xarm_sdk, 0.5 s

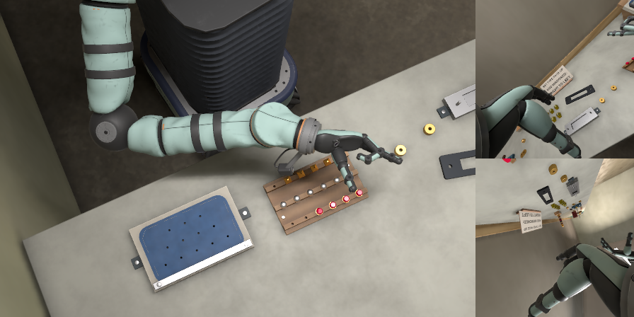R 629 -53 230, 95 3 31, 3 99 -16, 61, tips 13 -11 103, 13 89 104, 5 37 63. L 494 265 295, 0 0 -100, -100 0 0, 81, tips 13 10 103, 18 -89 104, 3 -90 105. Base. Camera 702 -375 1265, -21 13 -97, 54 84 0
right.set_servo_cartesian([629.1, -53.0, 229.9, -27.8, 69.3, -27.8])
right.set_gripper_position(641)
right.move_thumb(12.7, -10.6, 103.2)
right.move_index(12.8, 88.8, 103.8)
right.move_middle(5.3, 36.8, 62.7)
left.set_servo_cartesian([493.7, 265.2, 295.2, 179.9, -0.1, -90.0])
left.set_gripper_position(850)
left.move_thumb(12.7, 10.3, 103.3)
left.move_index(17.8, -89.0, 104.3)
left.move_middle(3.5, -89.5, 105.3)
base.move(0.0, 0.0, 0.0)

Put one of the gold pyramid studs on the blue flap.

right.set_servo_cartesian([627.1, -94.1, 153.8, 148.6, 39.1, 122.0])
right.set_gripper_position(644)
right.move_thumb(12.6, -10.3, 103.3)
right.move_index(12.7, 89.0, 104.2)
right.move_middle(5.3, 36.8, 62.6)
left.set_servo_cartesian([494.0, 265.2, 294.9, 179.9, -0.1, -90.0])
base.move(-0.1, 0.2, 0.0)
